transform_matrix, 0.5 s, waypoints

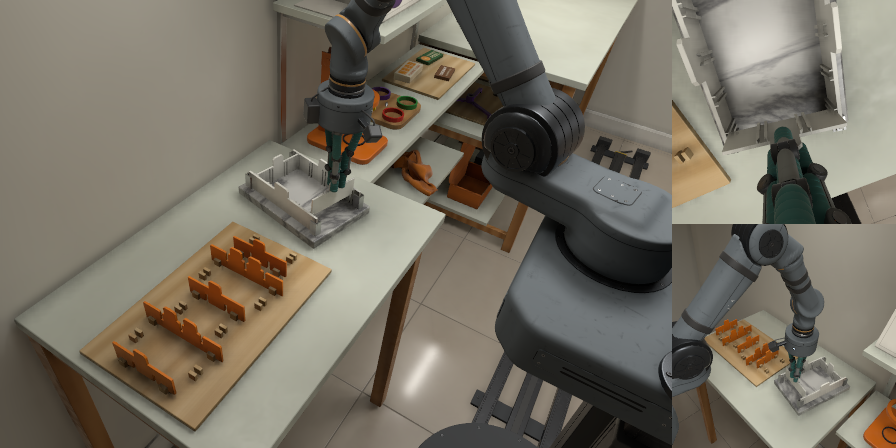R 543 -87 908, 1 3 -100, 31 -95 -3, 8. Camera 139 644 1535, 36 -66 -66, -85 -53 7
matrix: 0.952 0.306 0.010 0.543 0.305 -0.952 0.033 -0.087 0.019 -0.028 -0.999 0.908; gripper: 0.008

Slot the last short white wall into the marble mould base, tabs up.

matrix: 0.952 0.306 0.000 0.543 0.306 -0.952 -0.001 -0.085 0.000 0.001 -1.000 0.883; gripper: 0.000
